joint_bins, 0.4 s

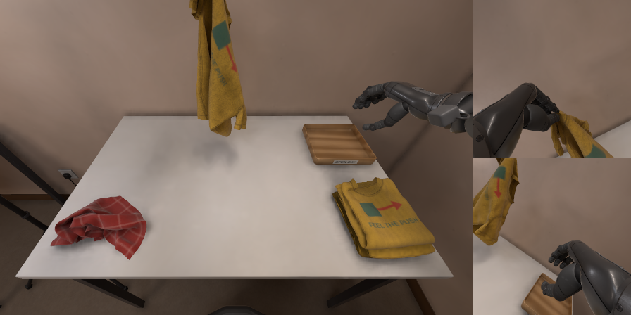R joints 124 81 -116 112 80 -25 28, 533 -317 1062, 43 31 -85, 84 19 50, 43, tips 15 18 124, 21 75 126, 4 75 126, -13 76 122, -27 78 109. L joints 127 16 -88 57 72 -64 48, 677 63 1332, 46 -14 -87, -88 0 -47, 0, tips 16 -40 125, 22 -52 126, 4 -47 125, -12 -47 121, -28 -49 110. Torso joints 258. Base. Head 0 42. Camera 111 -2 1348, 69 0 -72, 0 -100 0

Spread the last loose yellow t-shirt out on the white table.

128 128 128 128 128 128 128 114 128 128 128 128 128 128 128 128 128 128 128 128 128 128 128 128 128 128 128 128 128 128 1 128 128 128 128 128 128 128 128 128 128 128 128 128 128 128 128 128 128 128 128 128
